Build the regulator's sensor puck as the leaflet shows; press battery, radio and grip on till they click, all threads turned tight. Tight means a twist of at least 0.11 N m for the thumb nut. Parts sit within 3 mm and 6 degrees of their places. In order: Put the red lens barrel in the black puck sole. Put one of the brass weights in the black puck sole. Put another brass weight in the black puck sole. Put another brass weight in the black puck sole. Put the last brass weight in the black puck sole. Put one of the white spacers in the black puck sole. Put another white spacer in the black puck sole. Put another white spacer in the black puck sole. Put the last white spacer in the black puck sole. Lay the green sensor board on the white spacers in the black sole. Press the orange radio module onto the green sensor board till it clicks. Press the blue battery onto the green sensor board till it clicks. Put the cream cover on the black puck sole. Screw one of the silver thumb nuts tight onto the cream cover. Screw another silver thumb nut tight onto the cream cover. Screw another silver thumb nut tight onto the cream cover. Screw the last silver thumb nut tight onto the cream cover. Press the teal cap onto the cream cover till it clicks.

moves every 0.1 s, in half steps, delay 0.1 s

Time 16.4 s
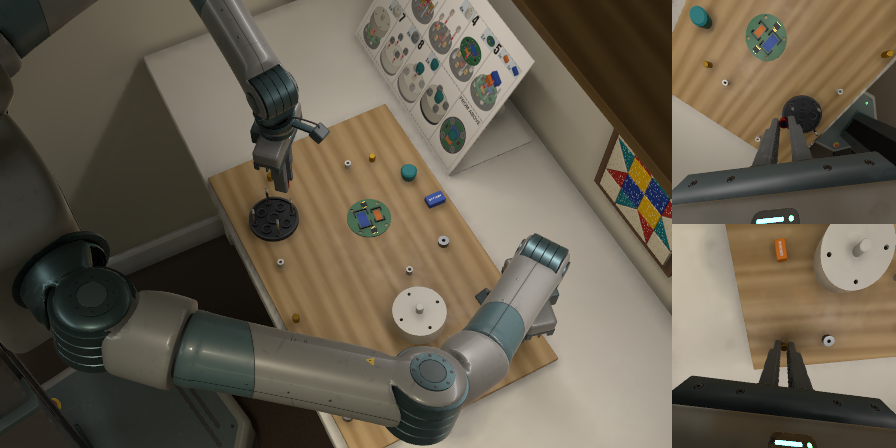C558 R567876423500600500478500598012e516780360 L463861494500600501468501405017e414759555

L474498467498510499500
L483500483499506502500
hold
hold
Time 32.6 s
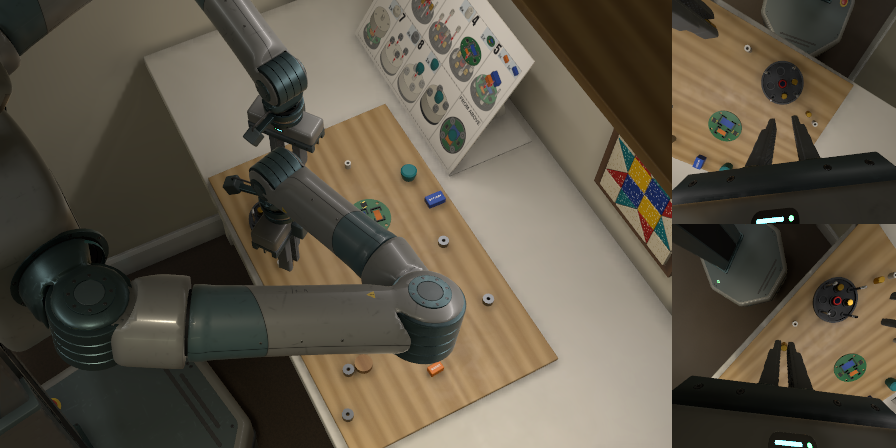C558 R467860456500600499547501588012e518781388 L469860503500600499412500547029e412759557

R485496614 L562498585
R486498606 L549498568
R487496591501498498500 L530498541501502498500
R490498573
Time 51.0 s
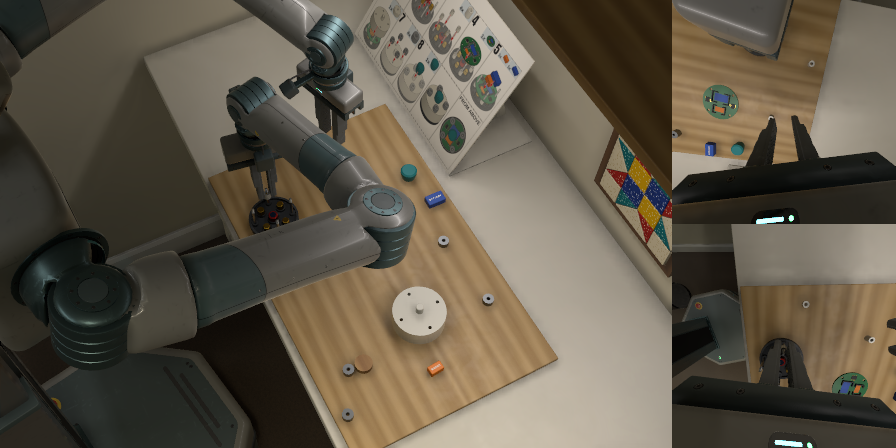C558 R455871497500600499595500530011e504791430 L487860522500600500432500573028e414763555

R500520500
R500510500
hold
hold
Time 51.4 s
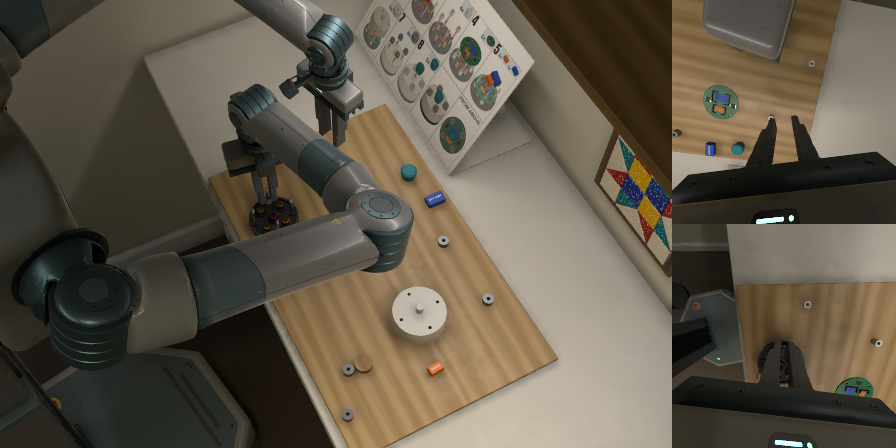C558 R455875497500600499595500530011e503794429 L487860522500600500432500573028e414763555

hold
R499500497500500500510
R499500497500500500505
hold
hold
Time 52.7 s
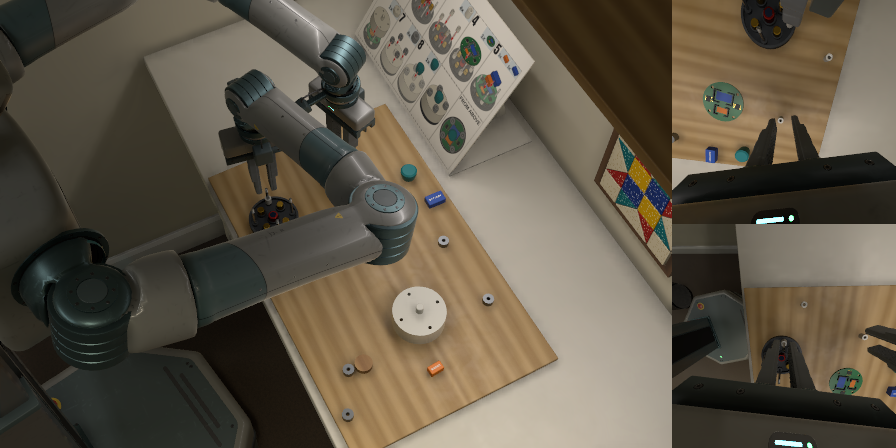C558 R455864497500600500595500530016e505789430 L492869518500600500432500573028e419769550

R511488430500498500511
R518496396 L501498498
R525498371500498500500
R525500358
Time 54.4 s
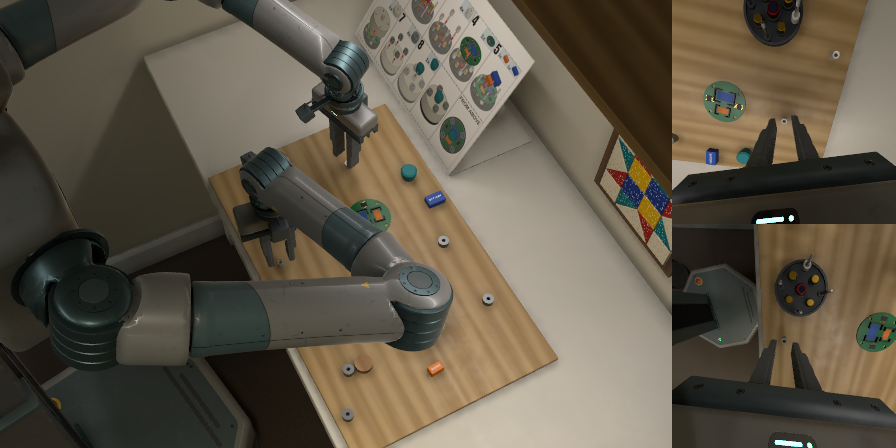C558 R463870461500600500595500532027e515791397 L494870517500600500432500573028e420771548

hold
R496498500
hold
hold
R497498501
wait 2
R498516499 L497516501
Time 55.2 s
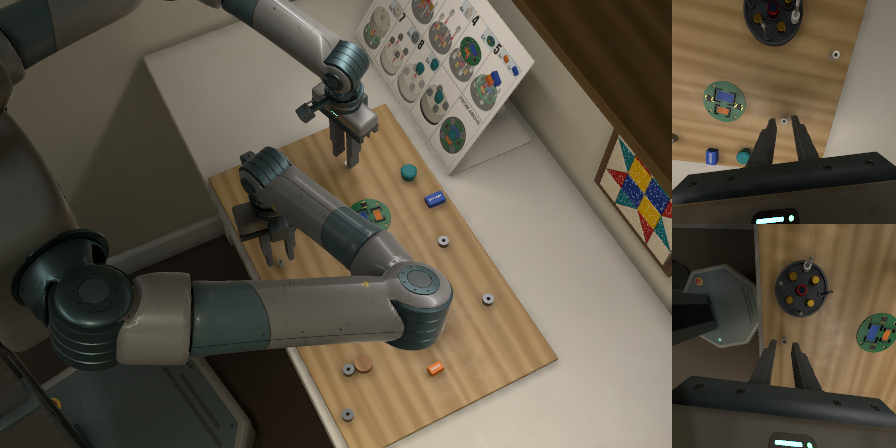C558 R462870462500600500595500532027e515791397 L493870517500600500432500573028e420771548

R498534499 L497534501
R499542497 L497542501
R498534499 L498536499e509524486
R498520499 L498520499
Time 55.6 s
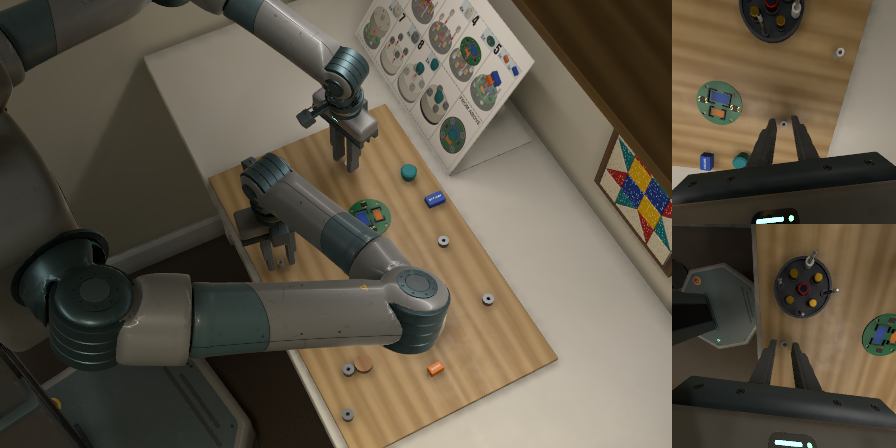C558 R462875461500600499595500532027e514794397 L493876517500600500432500573028e421774547

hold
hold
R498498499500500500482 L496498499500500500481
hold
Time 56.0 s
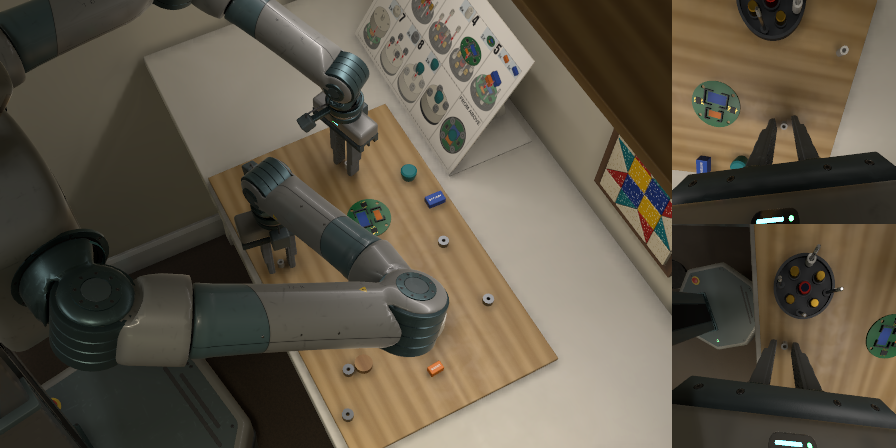C558 R462877461500600500595500532025e514795397 L494877517500600500432500573028e421775547

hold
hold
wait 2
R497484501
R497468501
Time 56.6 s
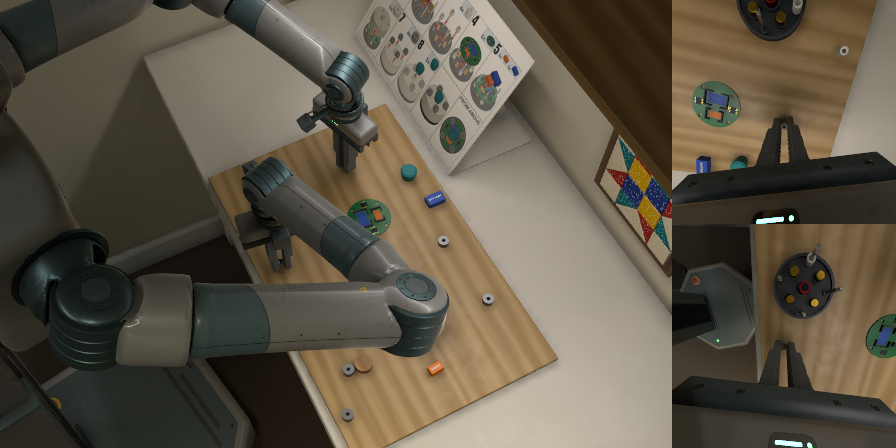C558 R462877461500600500595500532011e514795396 L493877517500600500432500573011e421775547

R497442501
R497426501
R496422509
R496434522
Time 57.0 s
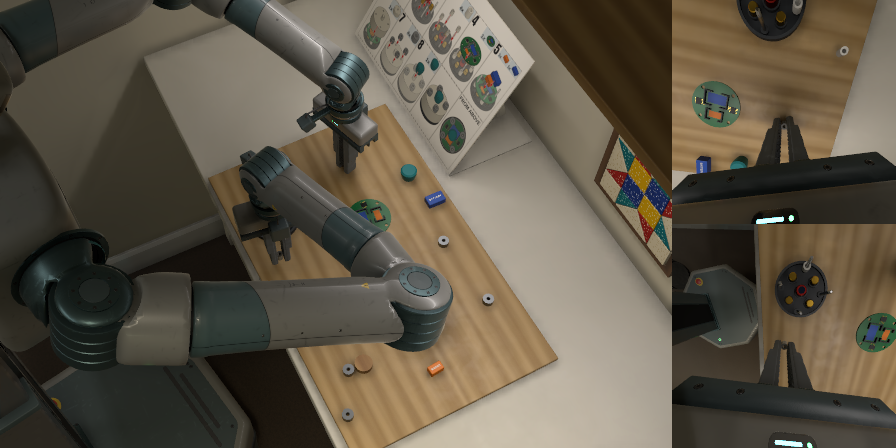C558 R463868462500600500595500532012e515791397 L493877517500600500432500573011e421775547

R494456538e500470540
R495478554500502500500
R494492562
R493498564
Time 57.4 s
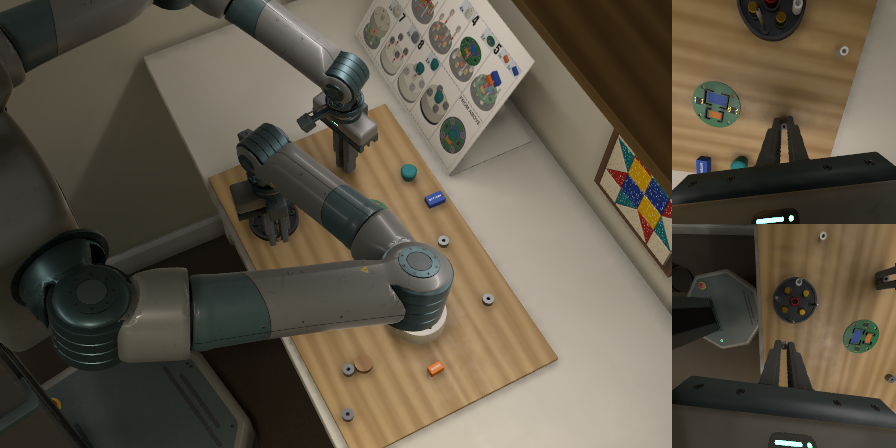C558 R462862468500600500595500532011e515786402 L493877517500600500432500573011e421775547

R494498555500502500500
R495498543
R497498525
R496498511
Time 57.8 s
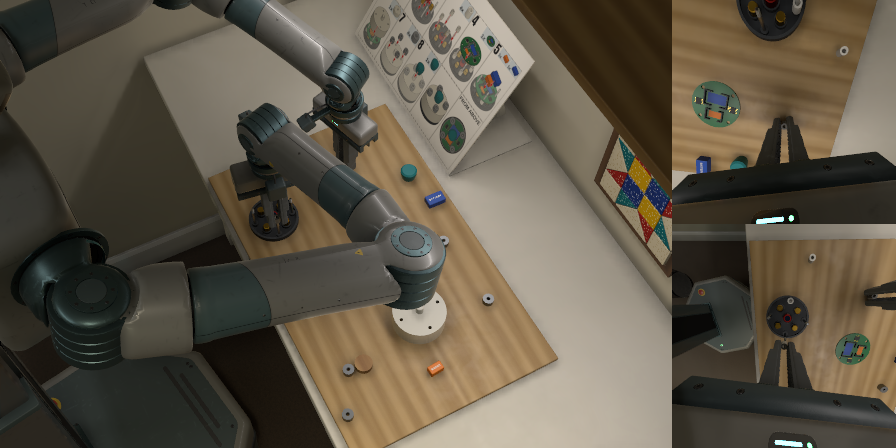C558 R461862477500600499595500531011e513786410 L493877517500600500432500573011e421775547

hold
hold
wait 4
R498504499
R497512501
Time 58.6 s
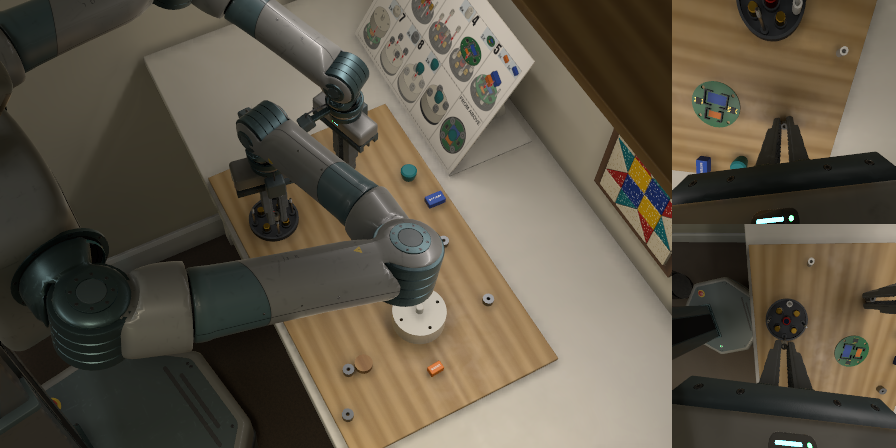C558 R461861478500600500595500531011e513786412 L493877517500600500432500573011e421775547

R497522501
R497530501
R498538499
R498544499
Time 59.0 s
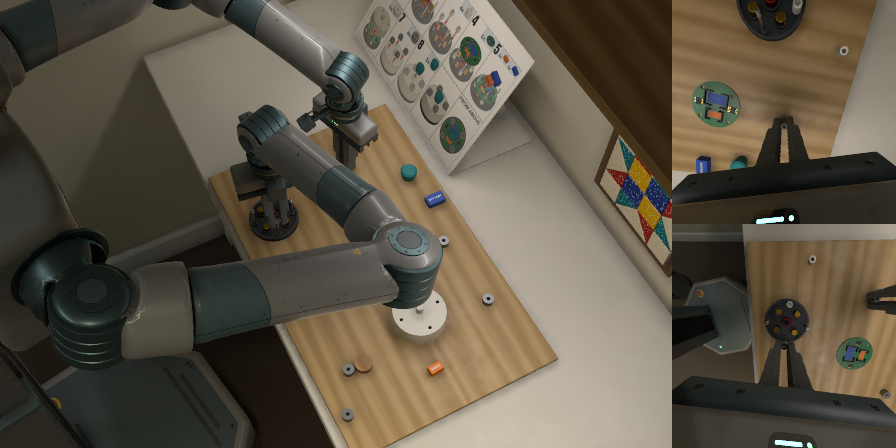C558 R461865478500600500595500531011e512788412 L493877517500600500432500573011e421775547

R498546499
R498542499
R498532499
R498520499
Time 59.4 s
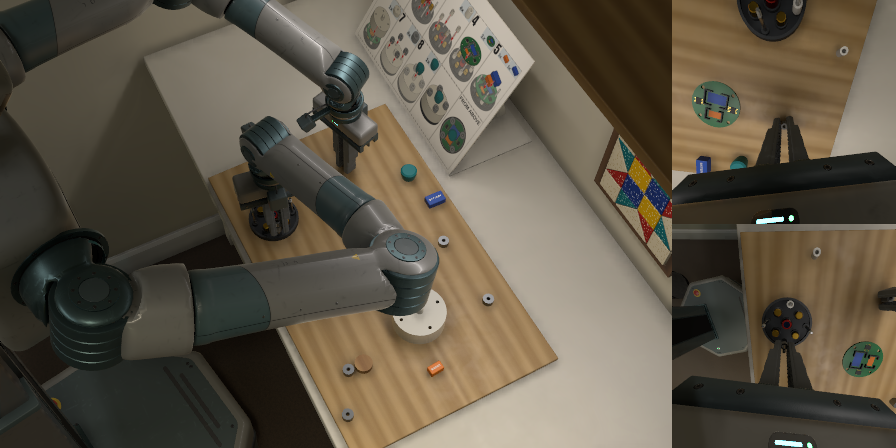C558 R461873478500600500595500531011e511793411 L493877517500600500432500573011e421775547

R498510499
hold
hold
hold
R498498499501500498506
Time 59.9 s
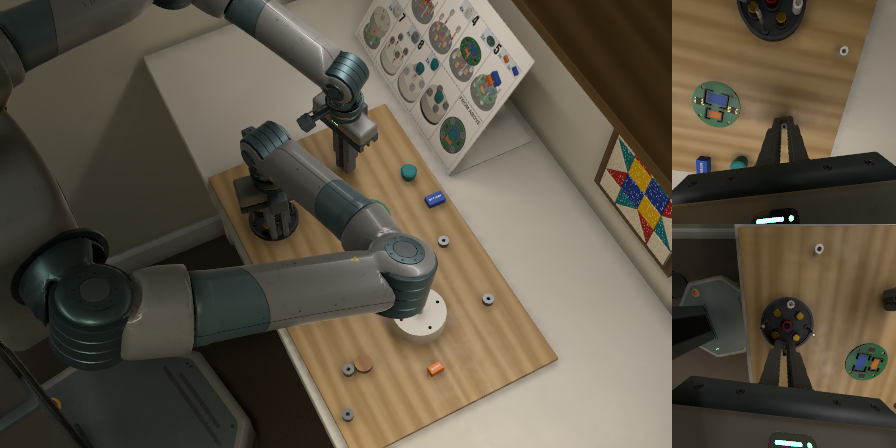C558 R461875478500600500595500531011e511794411 L493877517500600500432500573011e421775547

hold
hold
R498498499500500500500
R498492499
R498482499
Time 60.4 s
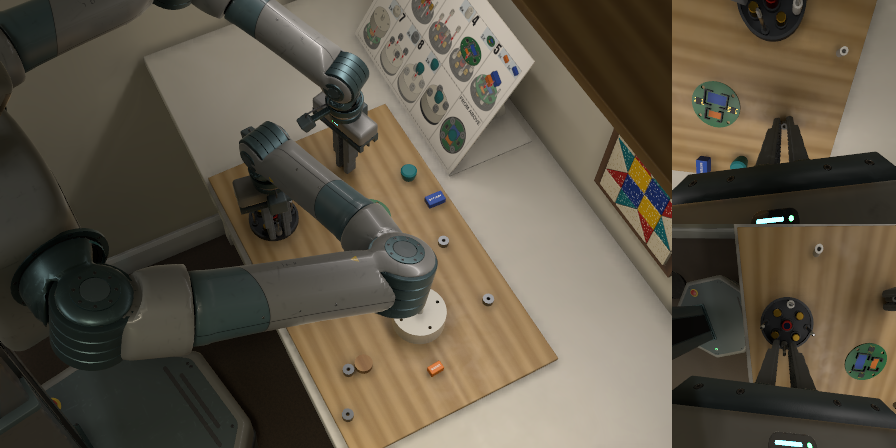C558 R461875478500600500595500531017e511794411 L493877517500600500432500573011e421775547

R498464499
R498446499e509464505
R498438499
R496440499
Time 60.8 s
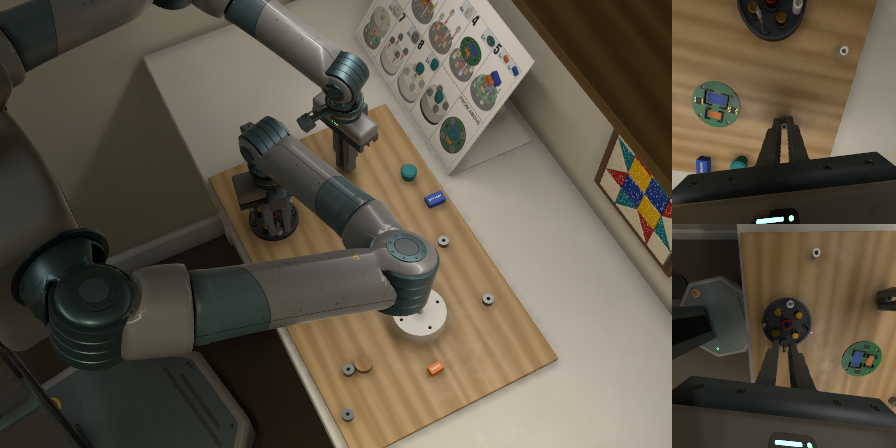C558 R461870478500600500595500531017e512792411 L493877517500600500432500573011e421775547

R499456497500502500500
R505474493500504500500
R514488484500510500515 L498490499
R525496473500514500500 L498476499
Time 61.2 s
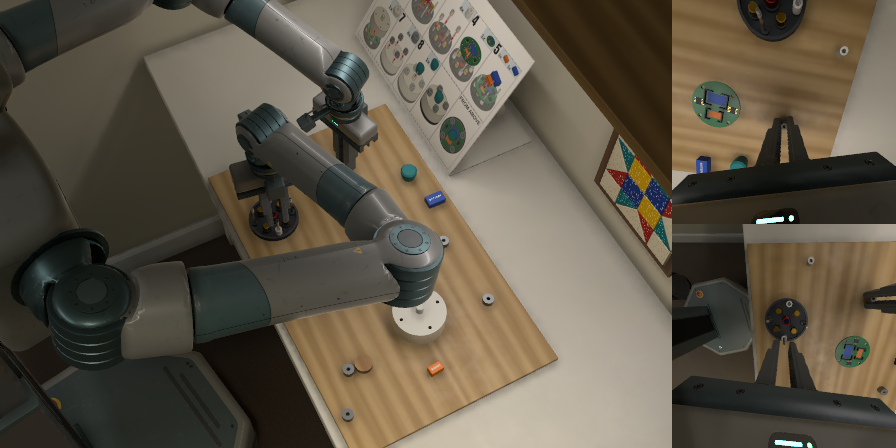C558 R462863478500600500595500530017e513786411 L493877517500600500432500573011e421775547

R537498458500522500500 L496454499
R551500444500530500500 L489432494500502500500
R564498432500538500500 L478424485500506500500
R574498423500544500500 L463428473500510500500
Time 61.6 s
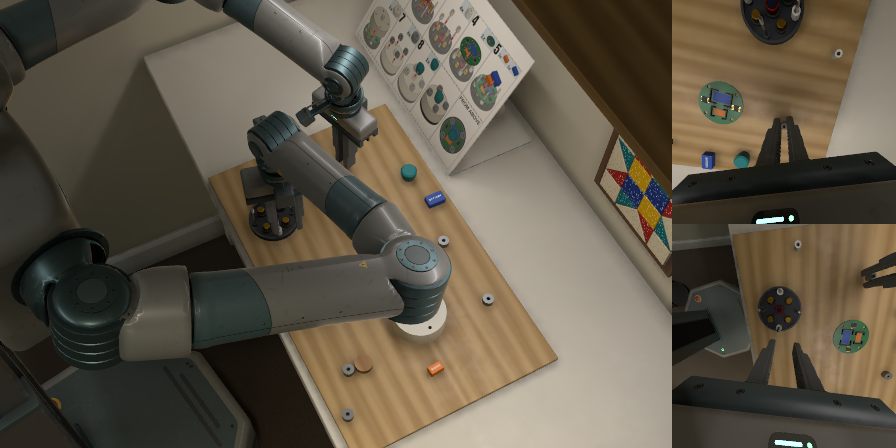C558 R467862472500600500598500519032e515786403 L493872517500600500432500573011e421772548

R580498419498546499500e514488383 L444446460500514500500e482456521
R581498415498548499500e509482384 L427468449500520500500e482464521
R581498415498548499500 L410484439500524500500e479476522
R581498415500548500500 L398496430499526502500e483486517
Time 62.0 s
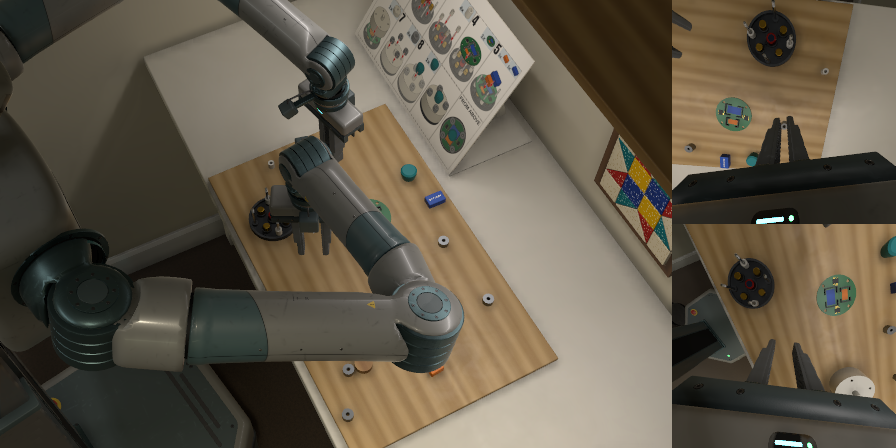C558 R480862459500600500600500494032e518785384 L486862511500600500437500578011e417764552

R583498416501548498500 L389498424499528502500e483490517
R583498416501548498500 L388498422499530502500e490490509
R583498416499548497500 L390498423499530502500e493494506
R581498415498548499500 L395498427499528502500e500494500
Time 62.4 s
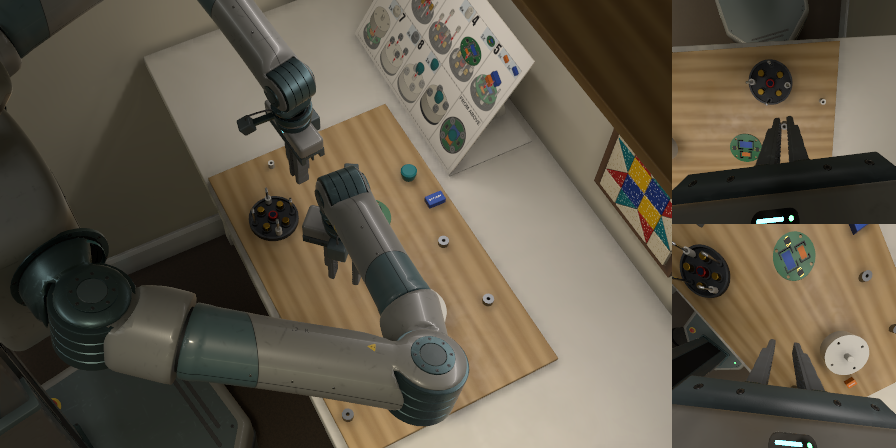C558 R494862446500600501594500467032e517781365 L469862499500600501450500587011e414761555

R580498417498548499500 L406498437499524502500e503498497
R582496418500546500500 L422498447497520501500e503498497
R580498417500546500500 L440500460497516501500
R583498416500548500500 L457500471
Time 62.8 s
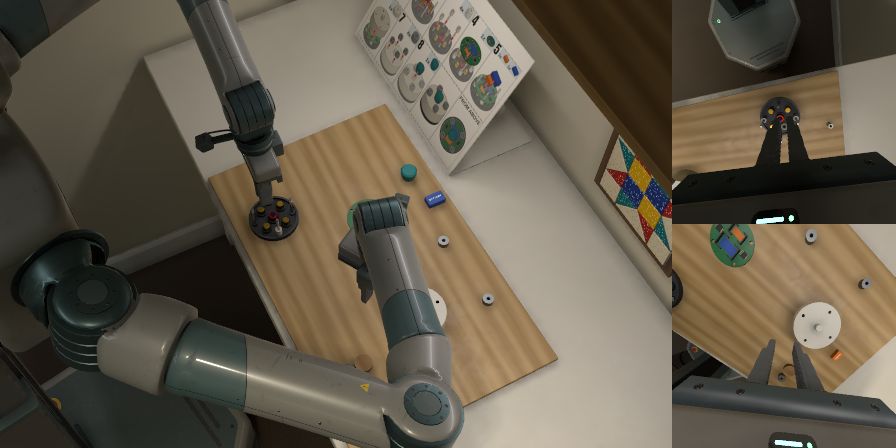C558 R508862432500600500582500443032e513779349 L454861488500600501464500593011e414759555

R578502418498546499500 L473498481500506500500
R574510423499544497500 L485500490500504500500
R566520433499538497500 L493500497
R555532444501532498500
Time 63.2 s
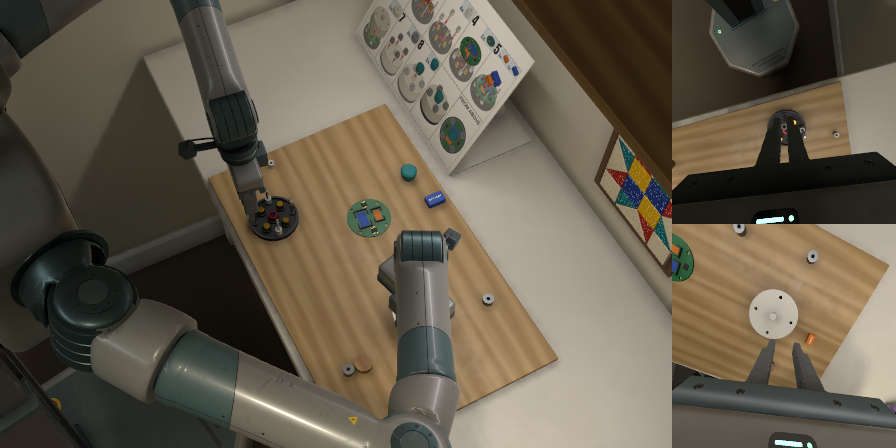C558 R521863418499600500564500423032e509777336 L449862484500600500468500595011e415760554

R542536456500526500500
R526534469501518498500
R516524480
R505512491499504497500
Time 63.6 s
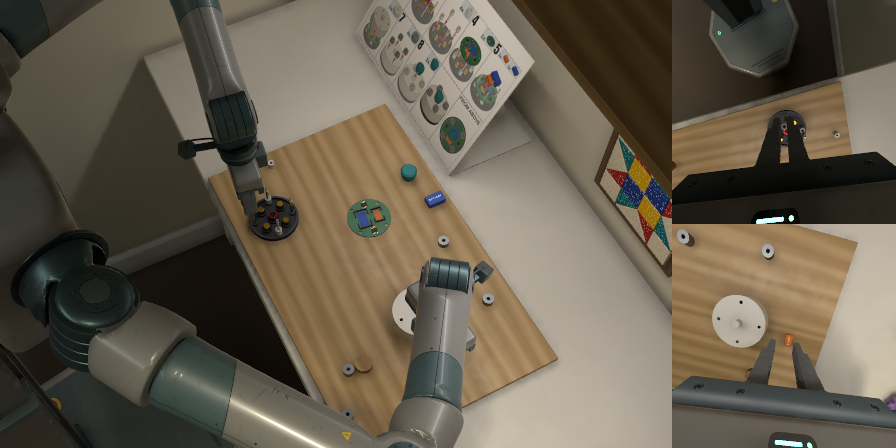C558 R530868410499600500551501414032e506778332 L448862484500600500469500595011e415760554

hold
R497498501
hold
hold
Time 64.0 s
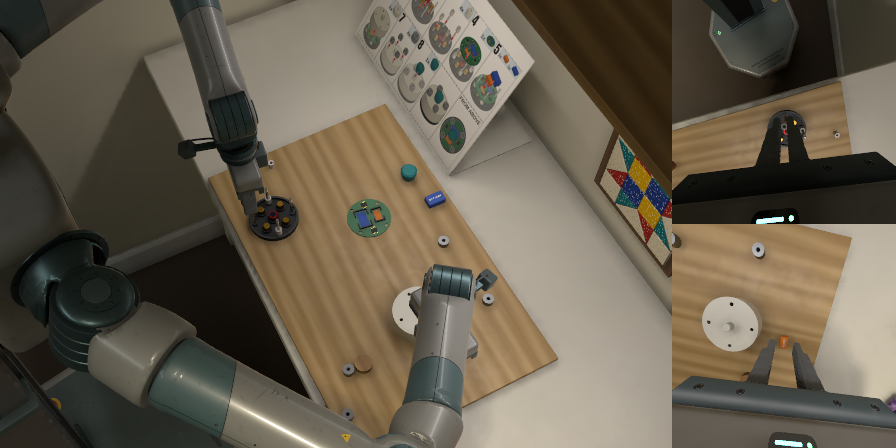C558 R531870409500600500549500413032e506779331 L448862484500600500469500595011e415760554

hold
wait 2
R498516499500498500500 L497504501
R498532499500496500500 L497510501
R498540499 L497520501
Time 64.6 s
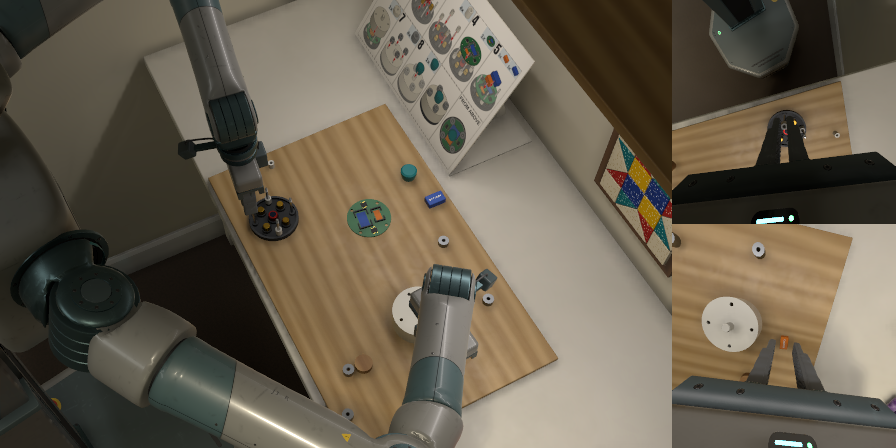C558 R531872409500600500549500413032e506779331 L448862484500600500469500595011e415760554

R498534499 L498530499
R498520499 L498538499
R498508499500500500476 L498546499
R497500501 L498546499
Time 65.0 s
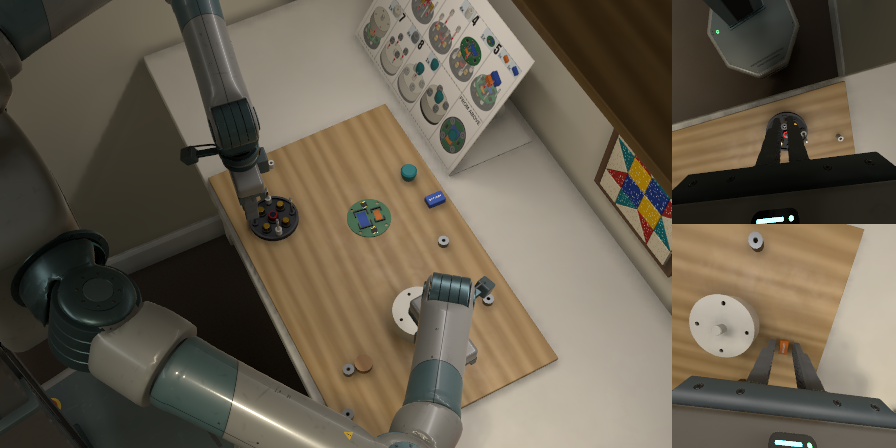C558 R531877409500600500551500414030e506781333 L449867484500600500469500595011e415763554

L497542501
L497530501
L497520501
hold
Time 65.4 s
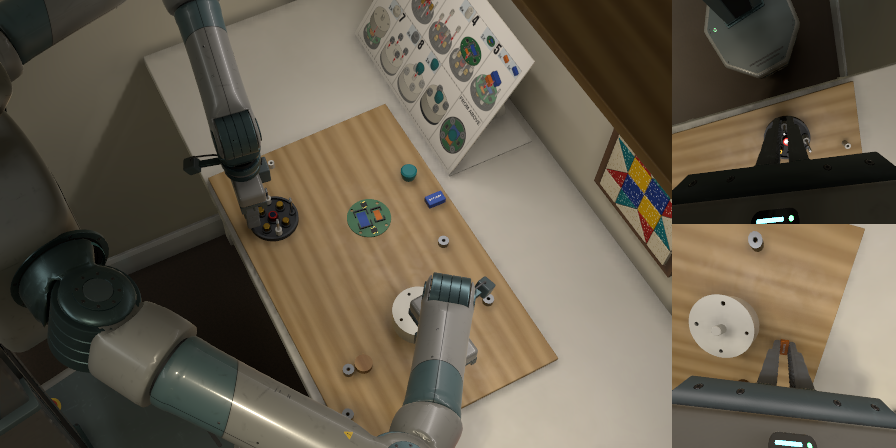C558 R531877409500600500551500414015e506782333 L449874484500600500469500595011e416769553

hold
hold
hold
L497500501500500500506
hold
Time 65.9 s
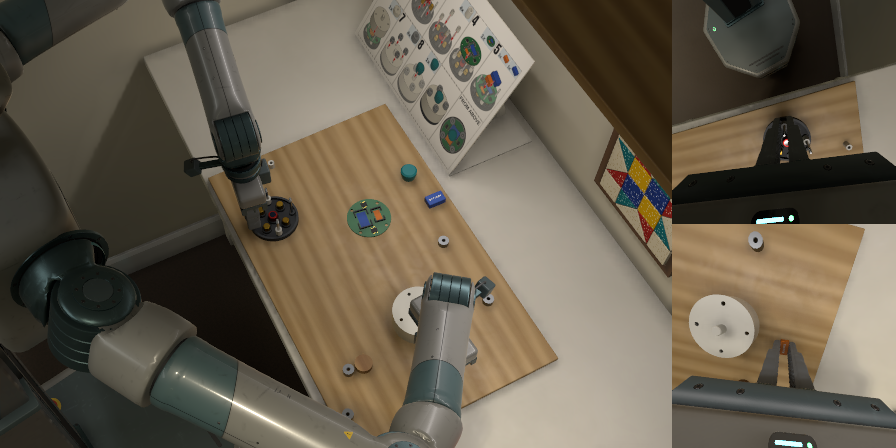C558 R531877409500600500551500414015e506782333 L449875484500600500469500595011e416770553

hold
hold
L496492499
L496480499
L498462499
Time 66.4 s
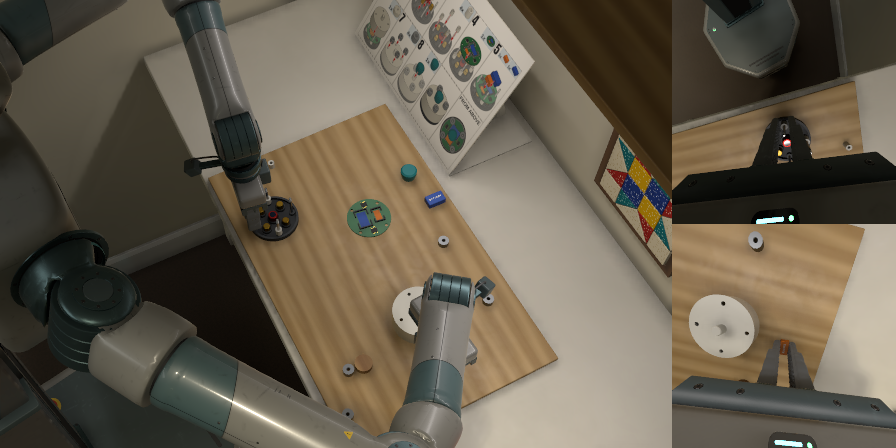C558 R531877409500600500551500414015e506782333 L449875484500600500469500595017e416770553

L497444501
L497438501
L497440501
L500456511
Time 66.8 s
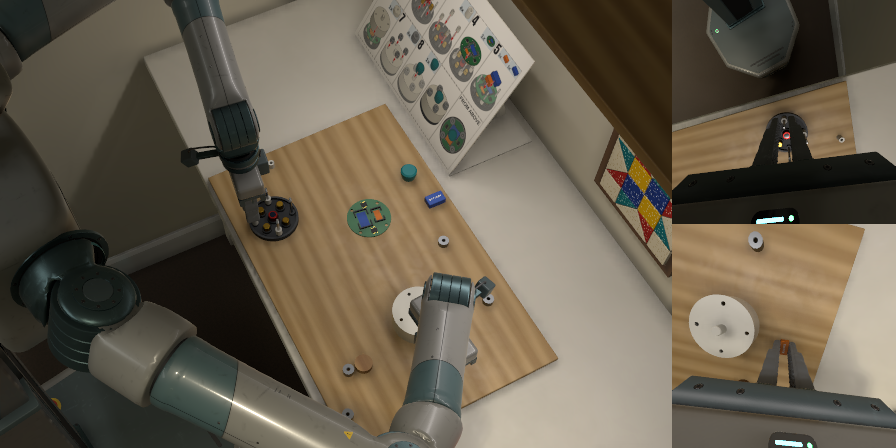C558 R531877409500600500551500414015e506782333 L449867484500600500469500595017e415765554

L505472532
L512488566500498500511e465480532
L522496602
L528498626
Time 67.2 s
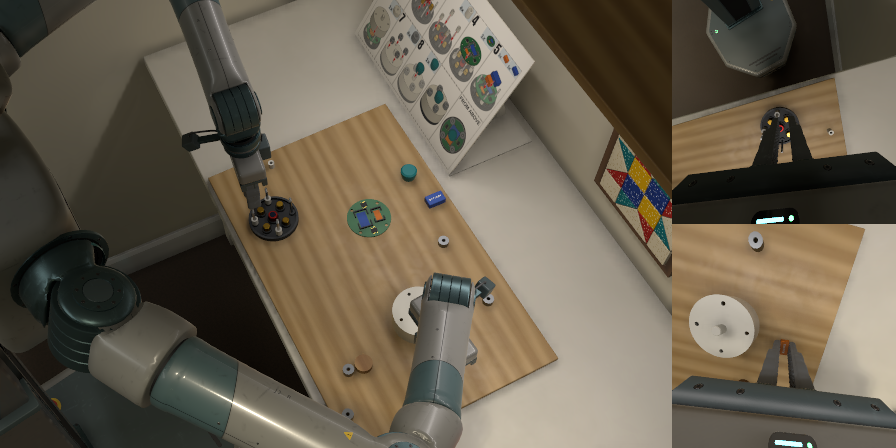C558 R531877409500600500551500414015e506782333 L450862490500600500468500595028e412760557

L532500638500498500500
L531506629
L524522607
L515536574
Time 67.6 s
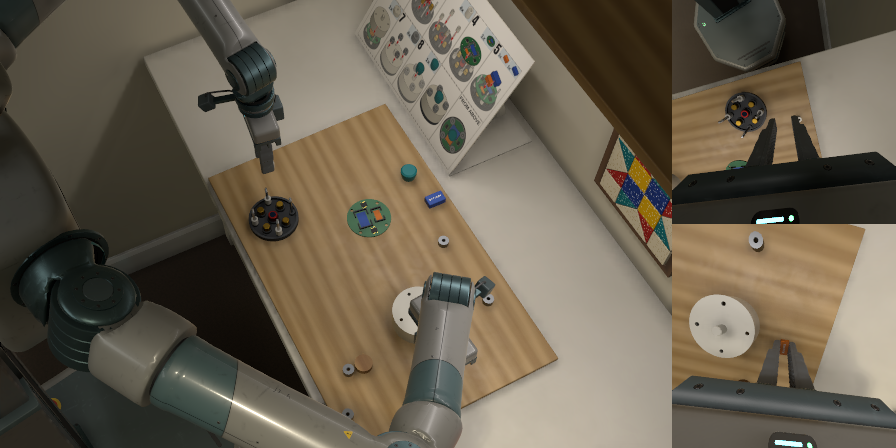C558 R531877409500600500551500414015e506782333 L455863512500600500468500595028e402759565

L506546541
L503540516
L499526504
hold
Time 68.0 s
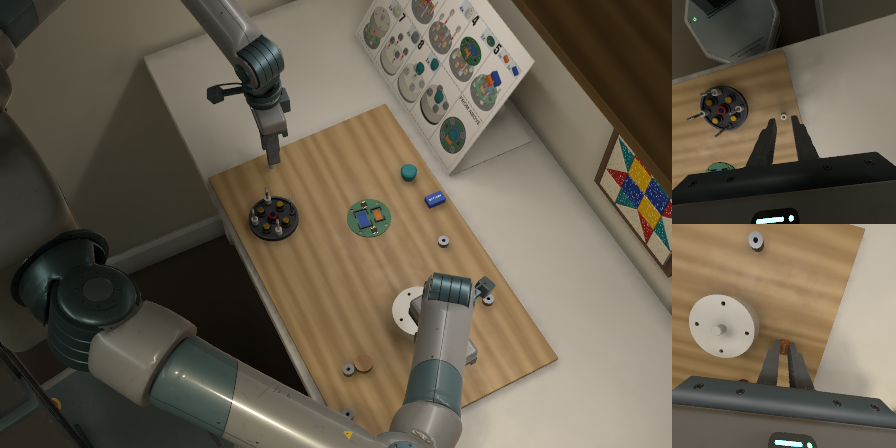C558 R531877409500600500551500414015e506782333 L457870519500600500467500595028e398763567

hold
hold
hold
L500516500
L500534500e512522492
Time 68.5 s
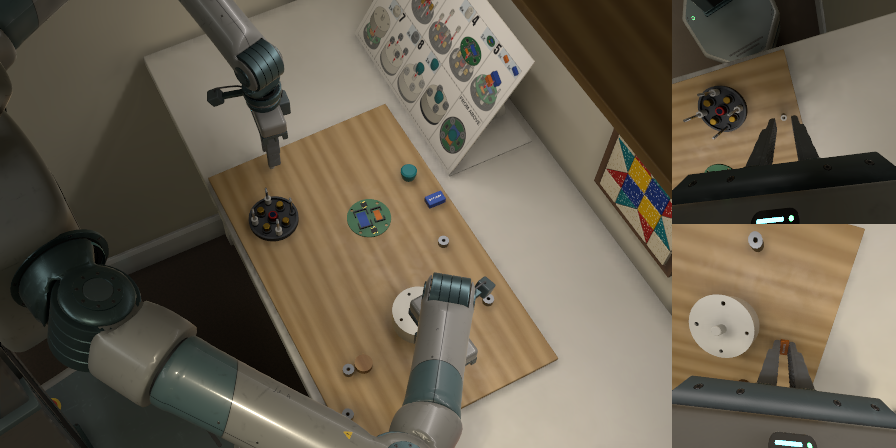C558 R531877409500600500551500414015e506782333 L457870519500600500467500595028e399764567

L500542500e512526492
L500534500
L497520501
hold
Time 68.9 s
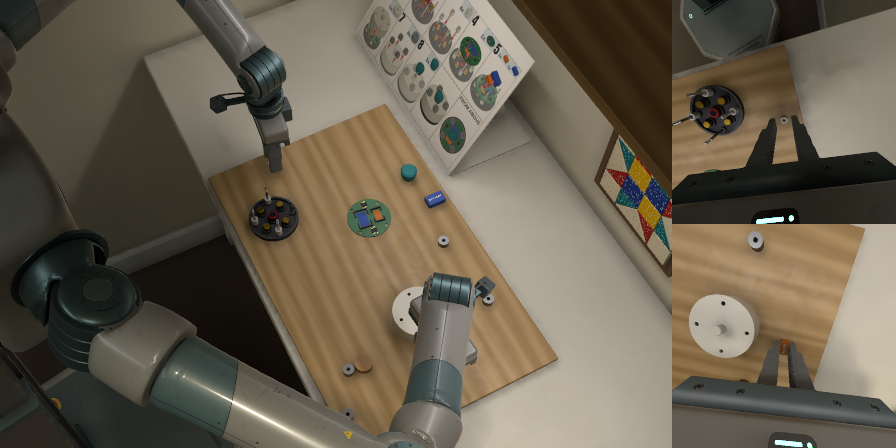C558 R531877409500600500551500414015e506782333 L457876519500600500467500595028e400767566

hold
L497498501500500500481
hold
hold
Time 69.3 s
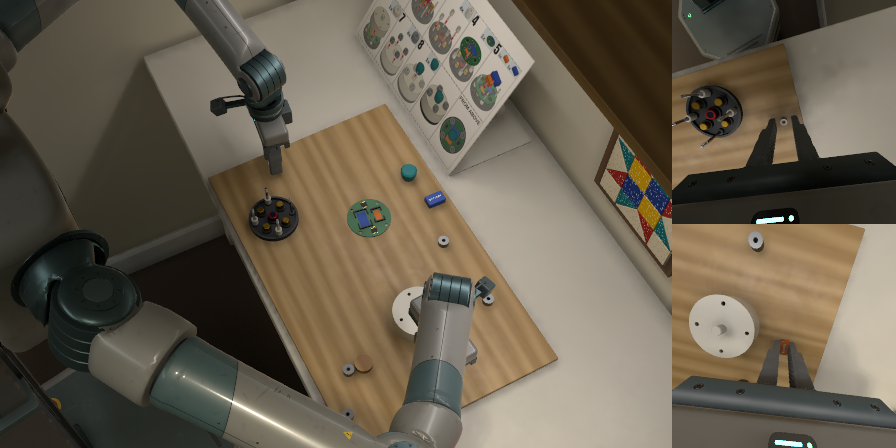C558 R531877409500600500551500414015e506782333 L457877519500600500468500595017e400768566

hold
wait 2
L498484499
L498468499
L498442499
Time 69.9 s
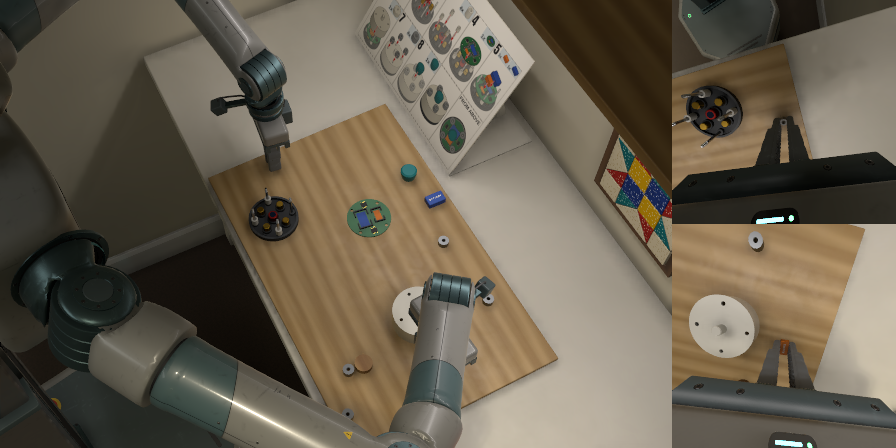C558 R531877409500600500551500414015e506782333 L457877519500600500468500595012e400768566

L497426497
L503424482
L512434462e521458484
Re502496505 L521458431e549474461
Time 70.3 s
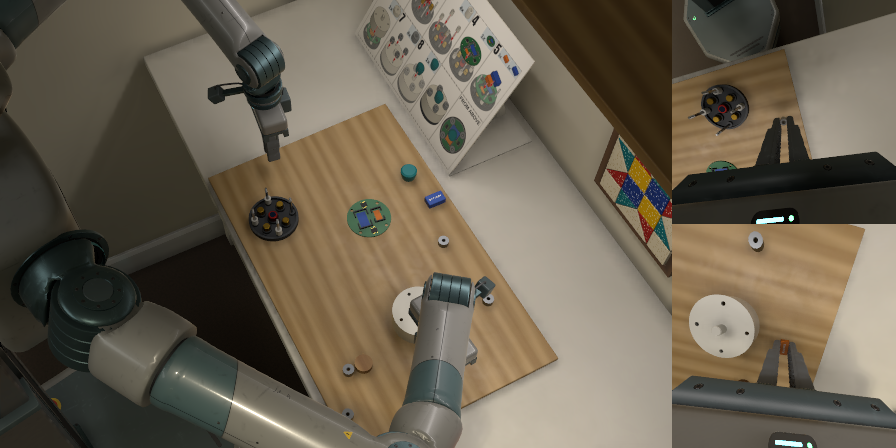C558 R531877409500600500551500414015e506782333 L458867518500600500467500595012e399762567

L532478408500502500500
L539492391
L539498389
L532498403
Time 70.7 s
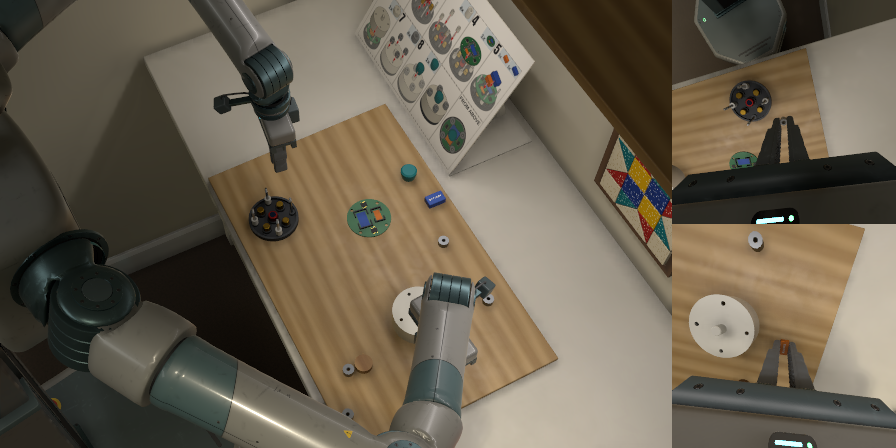C558 R531877409500600500551500414015e506781333 L463862505500600500468500595012e408758560

L524498426
L513498454
hold
hold
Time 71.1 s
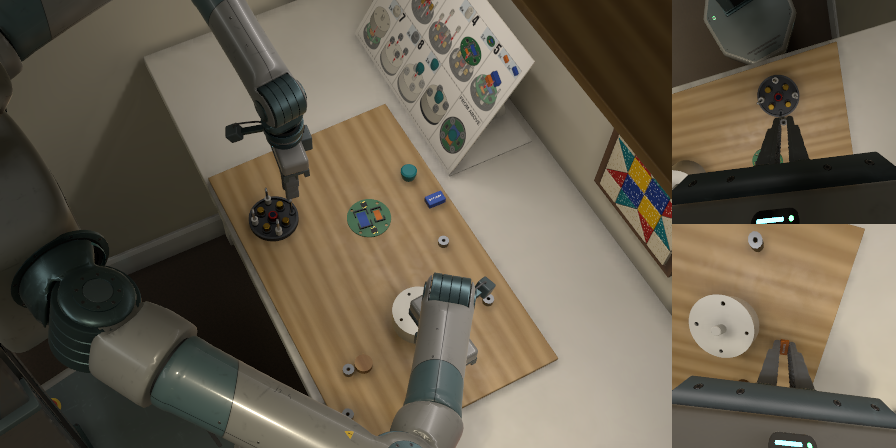C558 R531877409500600500551500414015e506781333 L468862491500600500468500595012e418760551

hold
hold
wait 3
L497504501
L497510501
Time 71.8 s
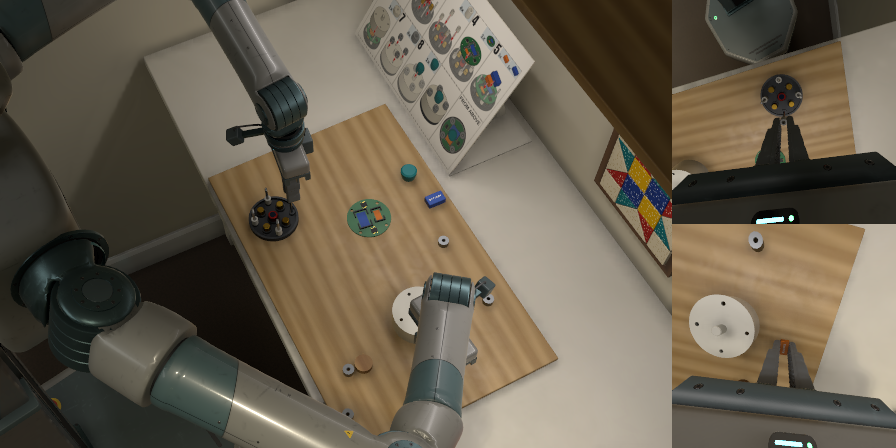C558 R531877409500600500551500414015e506781333 L468862490500600500468500595012e418760551

L497522501e503512497
L497530501
L497538501
L497544501
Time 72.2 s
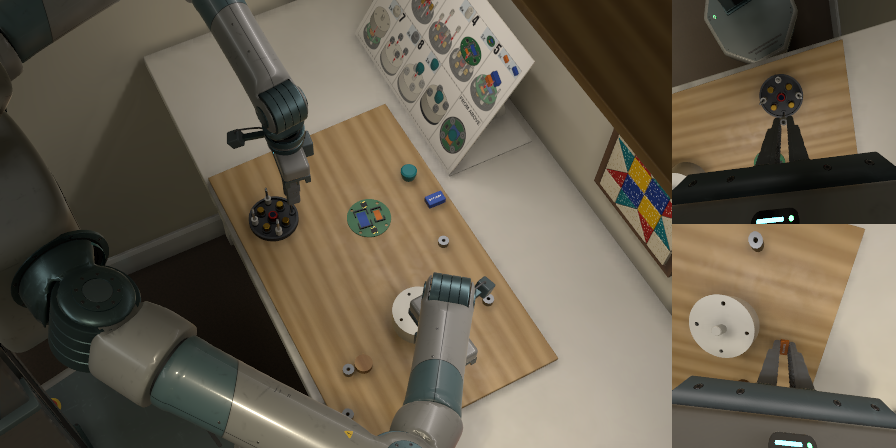C558 R531877409500600500551500414015e506781333 L468865491500600500468500595012e419762550

L497546501
L497542501
L498530499
L496520499
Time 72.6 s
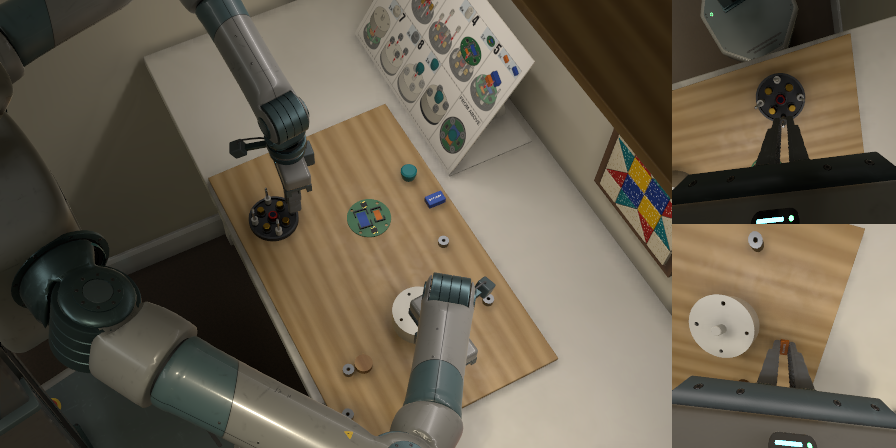C558 R531877409500600500551500414015e506781333 L468872491500600500468500595012e419767550

L498510499501502498500
hold
hold
hold
